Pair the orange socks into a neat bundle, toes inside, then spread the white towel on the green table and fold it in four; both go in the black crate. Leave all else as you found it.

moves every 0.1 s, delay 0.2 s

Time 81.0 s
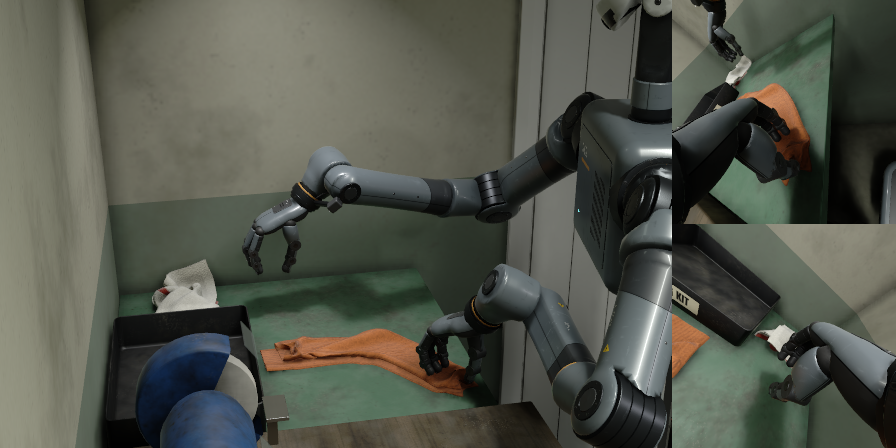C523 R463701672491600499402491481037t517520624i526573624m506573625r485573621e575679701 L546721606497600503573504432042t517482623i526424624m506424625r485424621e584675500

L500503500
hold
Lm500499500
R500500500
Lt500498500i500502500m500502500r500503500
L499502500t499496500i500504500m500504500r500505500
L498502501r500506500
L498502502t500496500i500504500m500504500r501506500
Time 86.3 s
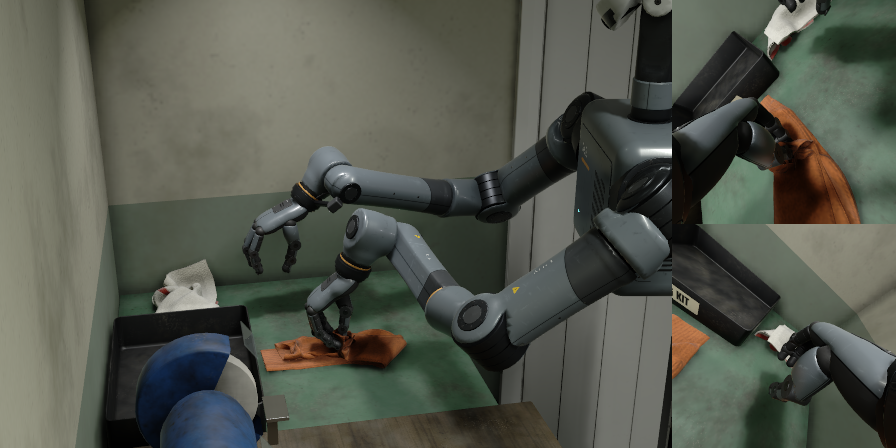C523 R464701672491600499402491481037t517520624i526573624m506573625r485573621e575679701 L495719635521598500598479503000t516461623i524447625m506449625r487453621e553675555

Rt500503500i500498500m500498500r500498500 Lt506463480i498522489m500512493r500499500
Rt500505499m500499500 Lt504476489i499511494m500503496r499493501
Rt501514497i499493499m500496499 Lt502501498i501493499m500489499r499484501
Rt500503500i500499500m500499500 Lt501517501i501485500m500481500r498481501
Rt499497500 Lt501521501i502481500m500482500r498480500
Lt500520501i502483500m500486500r499488499
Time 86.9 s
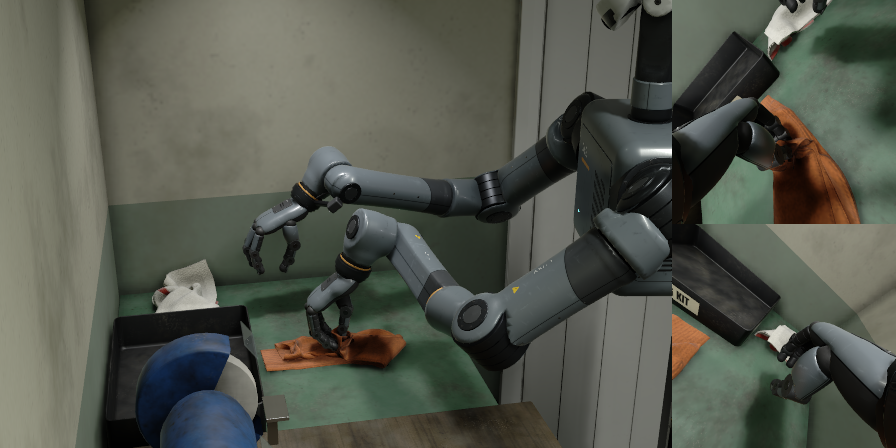C523 R464701672491600499402491481026t518528622i526569624m506571624r485572621e575679701 L495719635521598500598479503000t516460622i524444624m506443624r487443622e553675555

Lt500508500i501492500m500494500
Lt500501500i500499500m500498500
hold
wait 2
L501496500
L502491500
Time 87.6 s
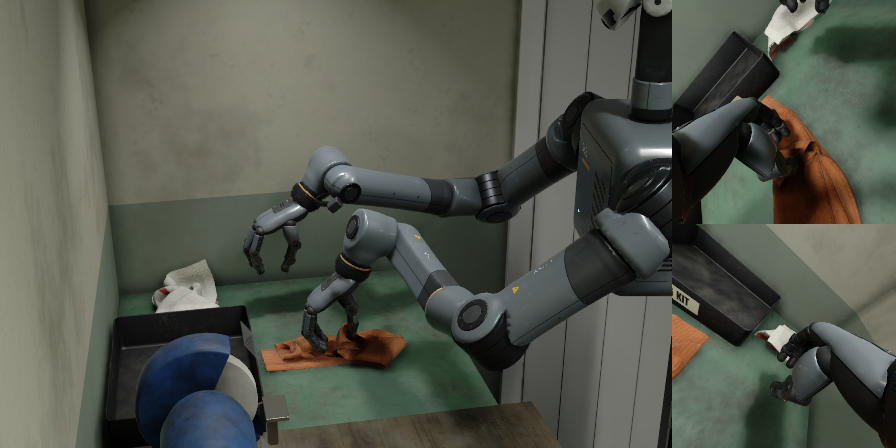C523 R464701672491600499402491481032t516522623i526571624m506571625r485572621e575679701 L495719635521598500598479503036t517479624i526428625m506427625r485428621e553675555

L503485499e495494496
L504480496e492491491
L504479489500501501500e495494484
R500500498 L505481479500503502500e499499476
R502501492 L505484466501505503500e504502464
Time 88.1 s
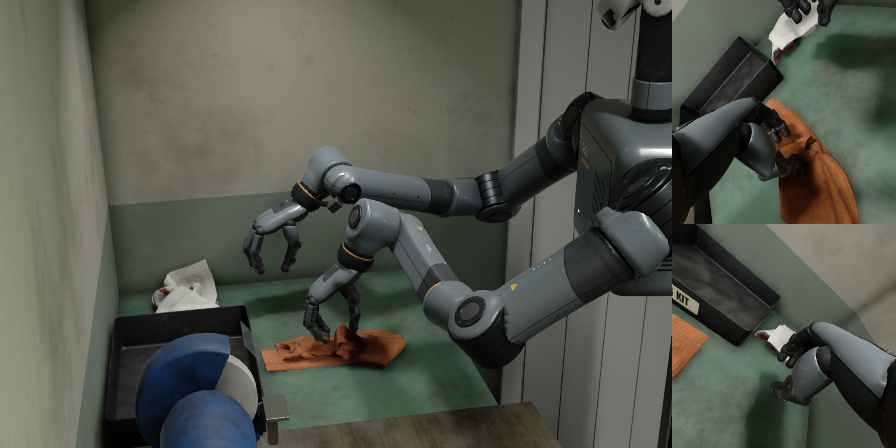C523 R464701672491600499402491481032t516522623i526571624m506571625r485572621e575679701 L496713634520598500598480503036t517479624i526428625m506427625r485428621e551673553

R503503483500500499500 L505486456501506504500e508503455
R505505472500499498500 L504487451501506504500e512501451
R507508462501499497500 L504487450500506504500
R508509457501499497500 L504488450500506504500
R508510455500498497500 L504488450500506504500
